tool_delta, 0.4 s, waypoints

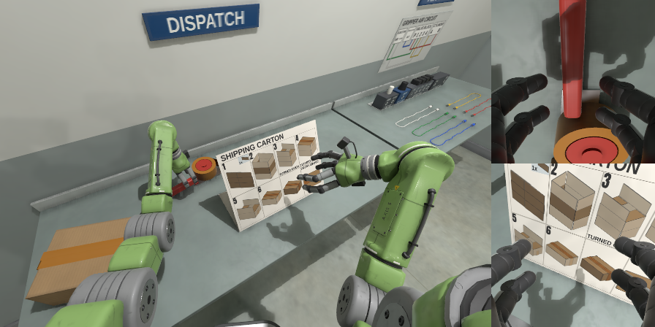R 199 442 394, -63 62 47, 59 0 81, 81, tips 19 -48 147, 18 49 147, -18 48 146, -18 -49 146. L -247 630 526, 8 99 8, -63 -1 78, 50, tips 18 33 146, 18 -33 146, -18 -33 147, -18 32 147. Base. Camera 691, 0 72 70, 100 0 0

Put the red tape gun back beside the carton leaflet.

R500500500500502500499t500499500i500500500m500501500r500499500 L505484439481486502499t500500500i500500500m500500500r500500500 B500500500
